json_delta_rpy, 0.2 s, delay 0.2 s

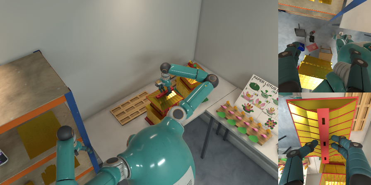R 315 -423 1056, 2 -3 -100, 99 -10 3, 34, tips 0 -26 145, 12 25 146, -12 25 146. L 199 349 1200, 0 0 -100, 0 -100 0, 126, tips 0 75 145, 12 -74 147, -12 -74 147. Base. Camera -486 482 2268, 54 -45 -71, -68 -73 -5

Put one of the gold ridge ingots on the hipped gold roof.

{"right": {"position": {"x": 7.8, "y": -2.9, "z": 21.6}, "rotation": {"roll": 0.5, "pitch": 0.1, "yaw": -0.5}}}
